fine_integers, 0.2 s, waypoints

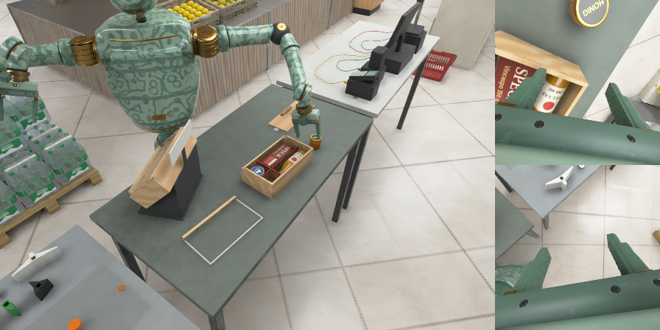R 390 -404 415, 46 -21 -86, 21 -92 34, 80. L 285 641 130, 13 19 -97, 53 81 23, 84. Base. Camera 1392 224 1020, -73 9 -68, 14 99 -2
39050,-40396,41499,27504,4088,6355,7973,28509,64057,12963,8758,29275,3360,8390,0,0,0

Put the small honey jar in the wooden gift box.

39103,-40392,41486,27503,4087,6346,7973,24821,67868,13152,7623,30204,1586,8390,-10,3,2
